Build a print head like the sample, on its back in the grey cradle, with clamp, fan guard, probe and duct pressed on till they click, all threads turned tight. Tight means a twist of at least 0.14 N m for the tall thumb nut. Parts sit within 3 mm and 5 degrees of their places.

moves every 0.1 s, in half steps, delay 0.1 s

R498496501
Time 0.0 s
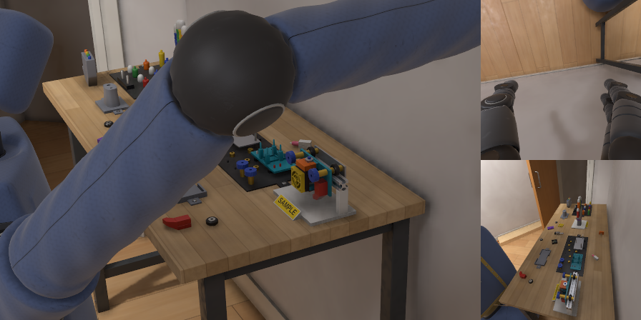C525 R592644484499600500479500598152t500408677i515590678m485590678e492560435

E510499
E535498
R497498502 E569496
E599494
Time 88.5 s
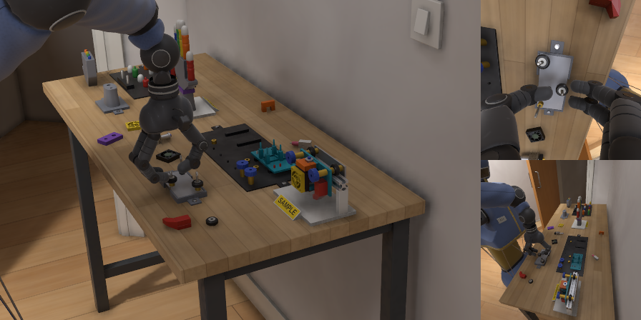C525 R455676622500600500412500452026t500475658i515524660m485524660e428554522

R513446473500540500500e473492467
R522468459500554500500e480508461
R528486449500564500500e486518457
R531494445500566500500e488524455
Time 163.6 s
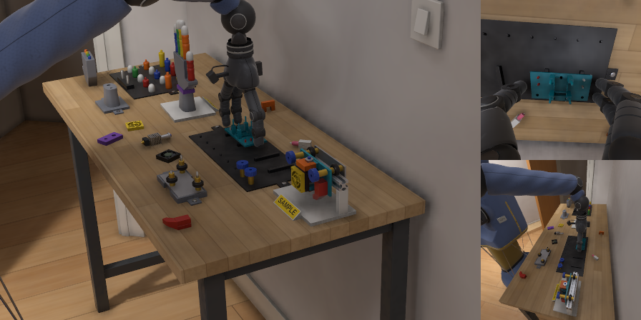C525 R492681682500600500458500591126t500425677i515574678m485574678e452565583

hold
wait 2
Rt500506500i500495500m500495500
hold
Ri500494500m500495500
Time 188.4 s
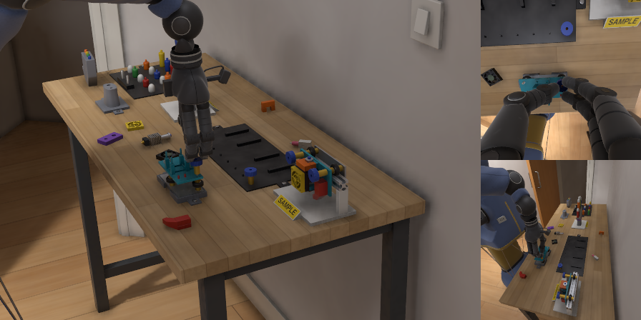C525 R468663617501600499524499403003t500486677i515511677m485512677e422548521

R500506502502586500500
R500506502502588500500i500502501e513522489
R500506502502588500500
R500506502500586500500i500503502m500501502
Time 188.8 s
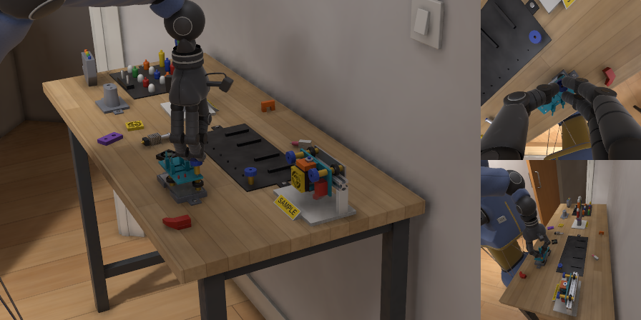C525 R468663617500600500454500411003t500486677i515512677m485512677e424552519

R500506500500586500500e510520492
R500506500500588500500
R500506500502586498500e509518488
R500502500500558498500i500503502
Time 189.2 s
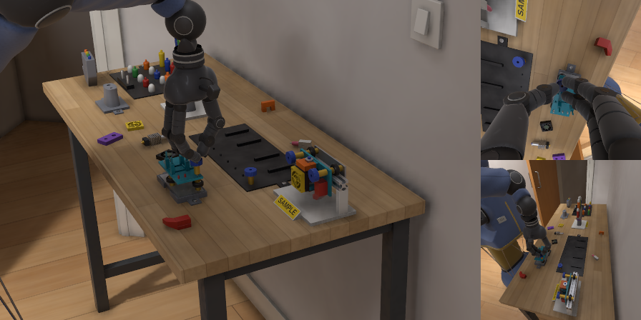C525 R469663617500600500414499449003t500486677i515511678m485512678e426554519

R498494500500522500500i500503502
R498494502500478500500i500503501m500501501
R498494504500440498500
R496496504500420498500m500500499e492490504
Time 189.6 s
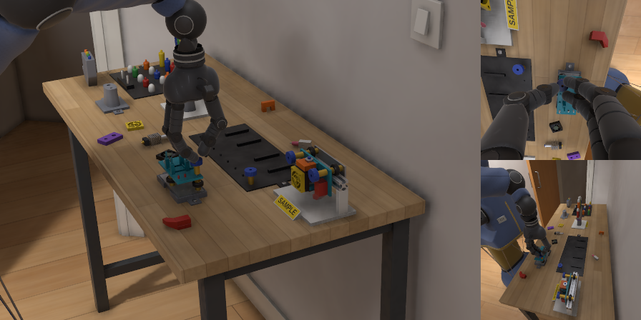C525 R469662617500600500413500452005t500486677i515514679m485513679e426554518

R496496504500416500500i500499499m500499499
R496496504500416500500i500498499
R496496502500416500500e494490502
R494498502498416500500
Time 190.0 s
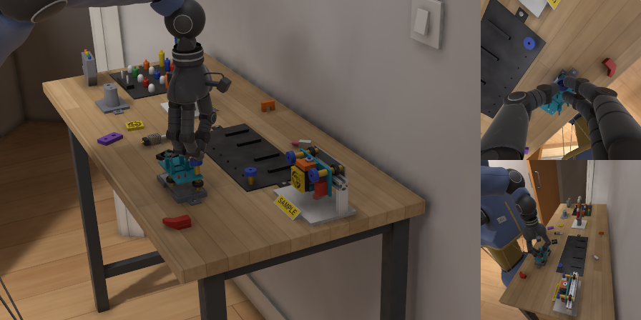C525 R468662617500600500458500409004t500486677i515513678m485513678e424552519

R494498502500416498500
R494498502500416500500e492494500
R496498500500416500500
R496496502500416500500e492488504
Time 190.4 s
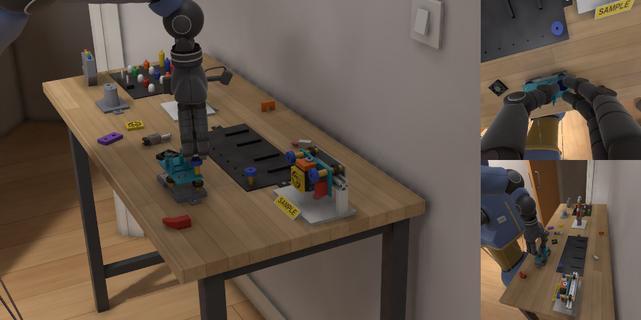C525 R468662617500600500528500404004t500486677i515513678m485513678e422548520

R496498502500418500500
R496504502500444498500
R496512500
R498508500500524500500
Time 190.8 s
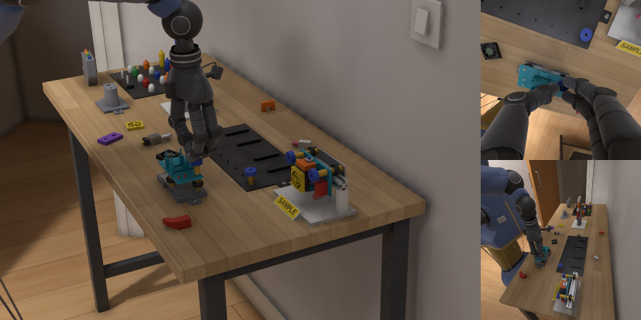C525 R467663617501600500564500423003t500486677i515512678m485512678e421547521

R500508502500564502500e512516499
R500508502500582502500e512518497
R498506502500586500500m500501501e514520493
R498506502500588500500i500502501m500502501
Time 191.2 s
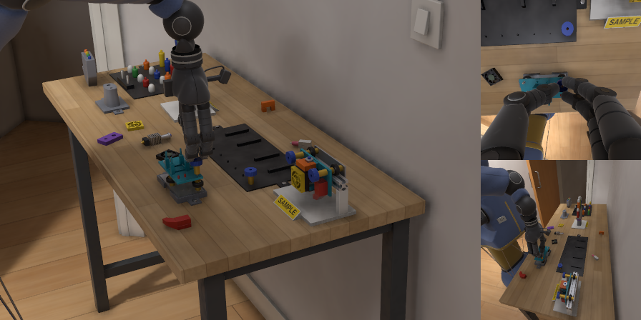C525 R468663617500600499524499403002t500486677i515511677m485511677e422548521

R500506502502588500500e512522491
R500506502502586500500i500503501
R500506502502586500500m500502502
R500506500500588500500e512518491
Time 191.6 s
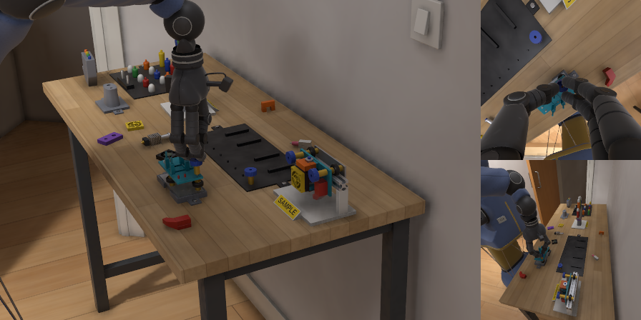C525 R468663617500600500461500408003t500486677i515511677m485512677e424551520

R500506500500586500500i500503502m500502502
R500506502500558500500m500503502
R498506502502524500500i500503502m500503502
Ri500503502m500503502
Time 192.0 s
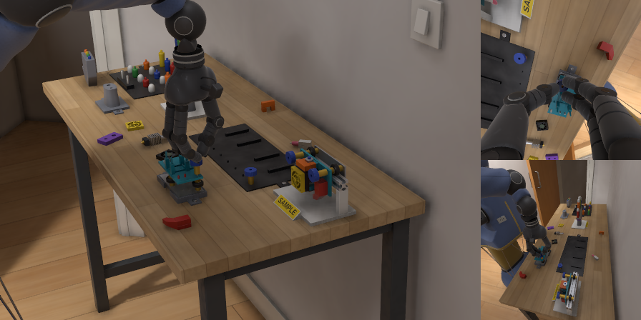C525 R469663617500600500422500437003t500486677i515512678m485512678e426554519

hold
R498506502500504500500i500504502
R498508502500530500500e502506496
R498508500500562500500m500504502
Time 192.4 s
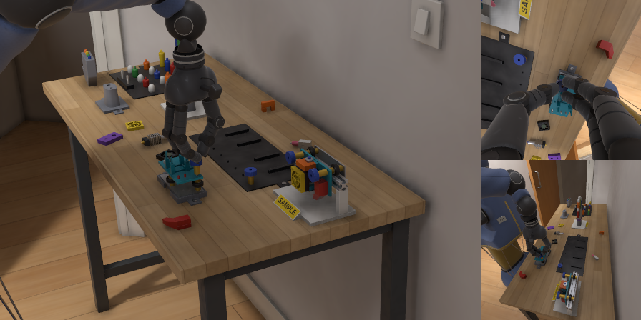C525 R469663617500600500420500440003t500486677i515512678m485512678e426554518

R498508500500552500500i500504502
R498508500500524500500
R498508502i500505502
R498506502500502498500
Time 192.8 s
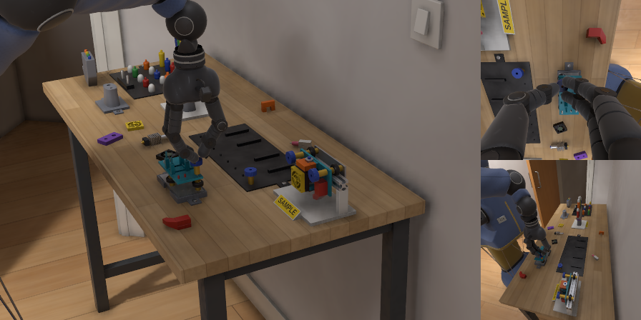C525 R469663617499600500406499465003t500486677i515512678m485512678e426555518

hold
Rm500505502
R498500502i500505502
R498492502500500500500
R496490502500472500500i500505502m500505502
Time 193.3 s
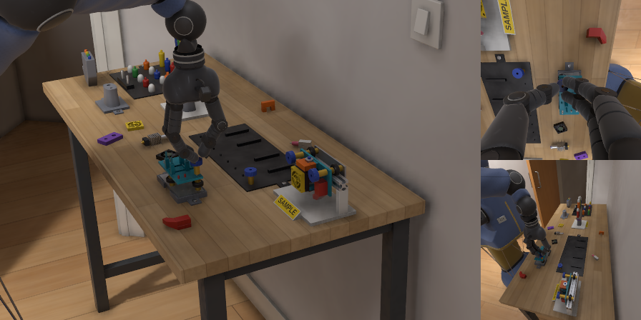C525 R469663617500600500406500465004t500486677i515512678m485512678e426555518

R496492504500438498500i500502501m500502501e492490502
R496494504500422498500i500497499m500497499e492488504
R496496504500416500500
R496498504500416500500e496492502
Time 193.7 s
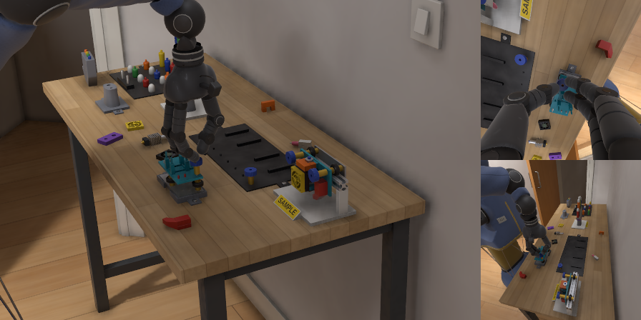C525 R468662617500600500432500427006t500486677i515515679m485515679e424552519

R496498502500416500500i500498499m500498499
R494496502498416500500
R494498502500416500500e492490504
R496498502500416500500
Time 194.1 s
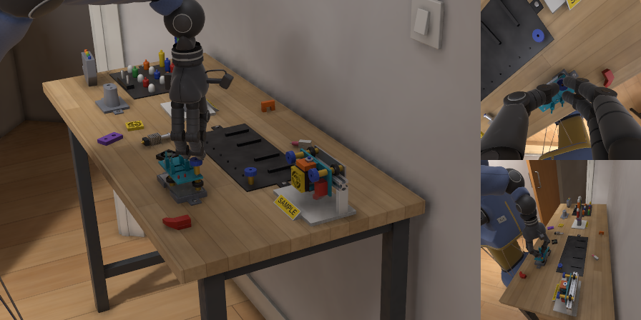C525 R468662617500600500481500402004t500486677i515513678m485513678e423550520

R496496502500416498500
R496498500500416498500e492492502
R494498500500418500500
R496504502500444500500
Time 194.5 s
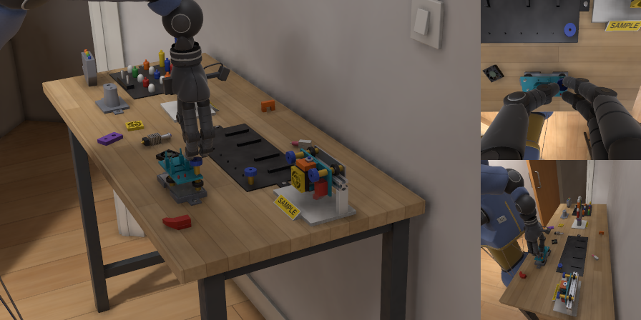C525 R467662617500600500550500413004t500486677i515513678m485513678e421546521

R498512500
R498510500500524500500
R498504502500562500500e510514496
R500504504500582500500
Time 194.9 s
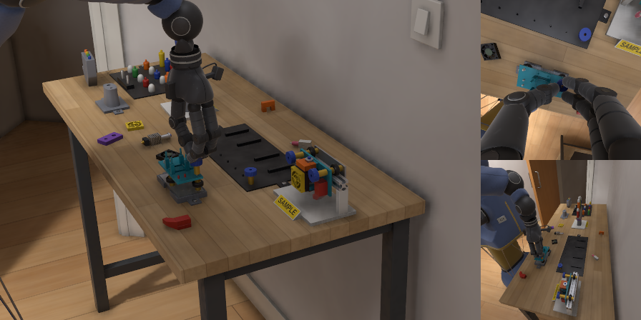C525 R467663617500600500558500419003t500486677i515512678m485512678e421547521

R500504504500586500500m500501501e512518495
R500504502502586500500i500501501
R500504502502588500500i500502501e510518490
R500504502500588500500
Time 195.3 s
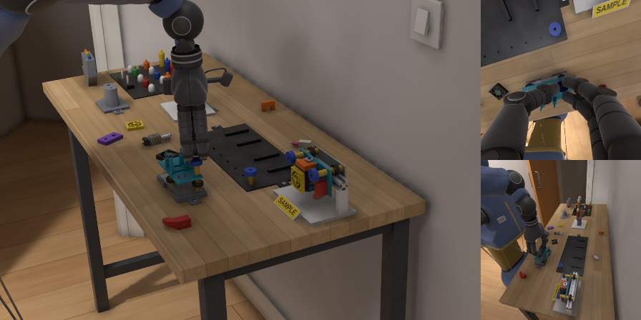C525 R468663617501600500500500400003t500486677i515512678m485512678e423550520

R500504502500586500500
R500504502502586500500e511520488
R500504500502588500500i500502501m500501501
R500504500500588500500
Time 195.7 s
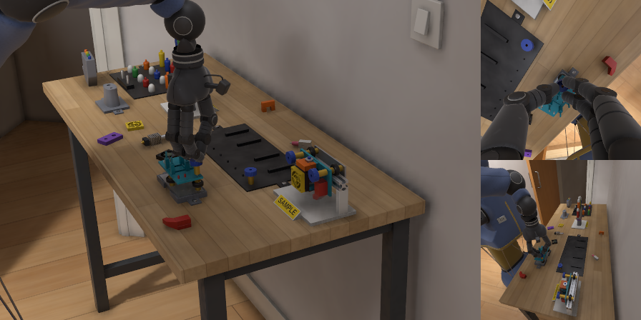C525 R468663617500600500441500420003t500486677i515512678m485512678e425552519

R500504500500584500500e508518490
R498498500500558500500
R498490500i500503502m500501502
R498490502500478498500
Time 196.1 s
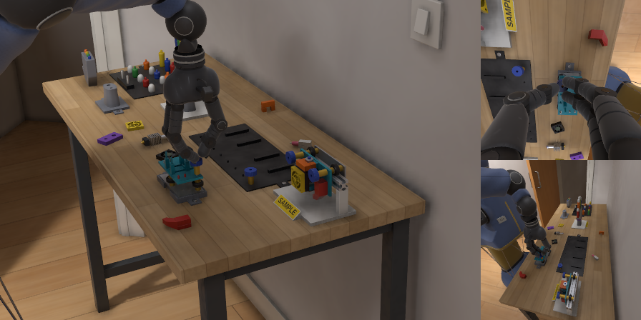C525 R469663617500600499407499463003t500486677i515512678m485513678e426554518

R496492504500438498500i500500499m500499500e494492500
R496496504500420500500i500498499m500499499e494490502
R496496504500416500500
R496496504500416500500
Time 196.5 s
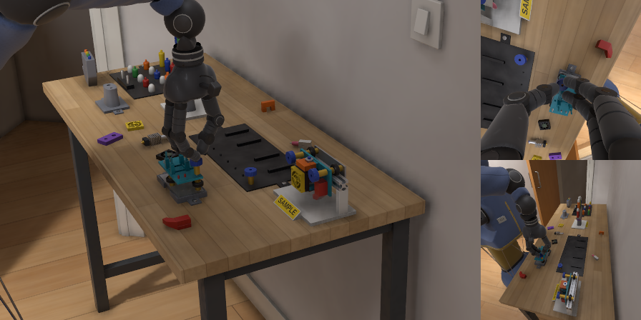C525 R469662617500600500426500433004t500486677i515513678m485513679e425552519

R496496504500416500500e492490504
R496498502500416500500
R494498502500414500500
R494498502500416500500e494490502
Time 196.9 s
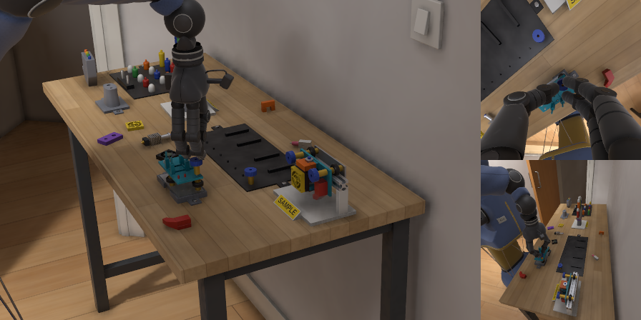C525 R468662617500600500489500401004t500486677i515512678m485513678e423550520

R496496502500416498500
R496496500500416498500
R494498500498418500500e492490502
R496504500498444500500
